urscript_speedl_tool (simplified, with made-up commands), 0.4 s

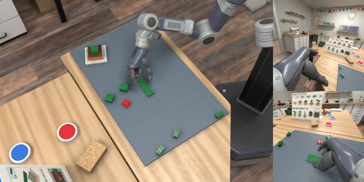R -12 1069 704, 33 79 -51, -84 0 -55, 26, tips 15 19 124, 15 75 125, 7 44 74, -10 40 66, -22 39 59. L 406 839 479, -76 64 -4, 21 30 93, 96, tips 15 12 123, 21 -106 124, 4 -106 125, -13 -107 122, -28 -104 102. Base. Camera 1125, -3 85 52, 100 4 0

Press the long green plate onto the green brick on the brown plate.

right: speedl(in_tool([-0.007, -0.001, 0.008, 0.00, 0.00, 0.00]), a=5)
right: rq_move(186)
right: set_thumb([0.000, 0.000, 0.000])
right: set_index([0.000, 0.000, 0.000])
right: set_middle([0.000, 0.000, 0.000])
right: set_ring([0.000, 0.000, 0.000])
right: set_little([0.000, 0.000, 0.000])
left: speedl(in_tool([0.000, 0.000, 0.000, 0.00, 0.00, 0.00]), a=5)
left: rq_move(0)
left: set_thumb([0.000, 0.000, 0.000])
left: set_index([0.000, 0.000, 0.000])
left: set_middle([0.000, 0.000, 0.000])
left: set_ring([0.000, 0.000, 0.000])
left: set_little([0.000, 0.000, 0.000])
set_base([0.000, 0.000, 0.000])
